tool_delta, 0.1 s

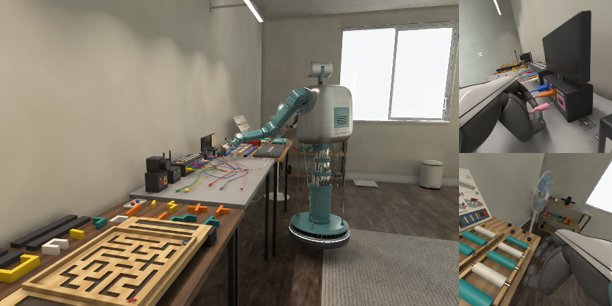R 605 248 2871, -41 90 11, 26 0 96, 9, tips 18 30 106, 18 64 108, 6 43 74. L -81 405 2093, -60 80 -10, 21 27 94, 1, tips 19 -35 107, 19 -55 109, 7 -46 62. Base. Camera 436, 0 18 98, 100 0 0

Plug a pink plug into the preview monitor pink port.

R500500500t500500500i500500500m500500499 L508501505499501501499t501489494i502510494m500500500
